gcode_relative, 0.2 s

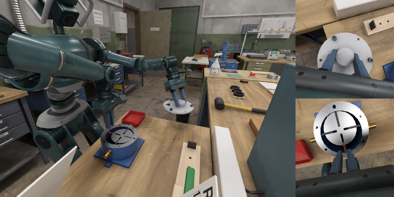R 306 -180 117, 0 -1 -100, -20 -98 1, 13. L 601 24 143, 34 -31 -89, -67 -74 1, 43. Base. Camera 534 -627 443, -14 90 -40, 99 16 0

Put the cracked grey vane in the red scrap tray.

T1 G91 G1 X-0.6 Y0.4 Z-17.2 A0.1 B0.4 C0.0 S13.1
T2 G91 G1 X0.0 Y0.0 Z0.0 A0.0 B0.0 C0.0 S33.3
